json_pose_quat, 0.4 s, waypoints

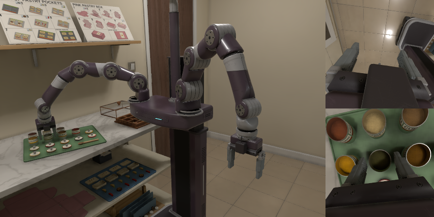R 482 -530 44, -10 -41 -91, -97 24 0, 64. L 174 528 97, 0 0 -100, 0 -100 0, 94. Base. Camera 885 858 542, -67 -69 -27, -71 71 -4
{"right": {"position": [0.482, -0.530, 0.044], "rotation": [0.170, 0.601, -0.770, 0.131], "gripper": 0.064}, "left": {"position": [0.174, 0.528, 0.097], "rotation": [0.001, 1.000, 0.000, -0.001], "gripper": 0.094}, "base": [0.000, 0.000, 0.000]}

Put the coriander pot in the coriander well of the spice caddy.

{"right": {"position": [0.483, -0.531, 0.044], "rotation": [0.175, 0.598, -0.771, 0.129], "gripper": 0.007}, "left": {"position": [0.173, 0.527, 0.097]}}
